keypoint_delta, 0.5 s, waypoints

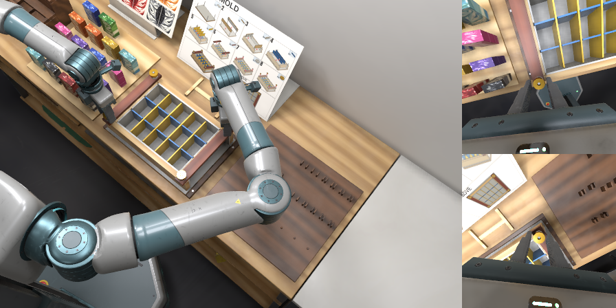R -9 1260 659, 0 100 0, 13 0 -99, 38. L -388 1259 702, 0 100 -1, 69 -1 -72, 39. Camera 1379, 0 91 41, 100 0 0

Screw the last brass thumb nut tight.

R500500501450499450550499549 L500499500510501570488500430
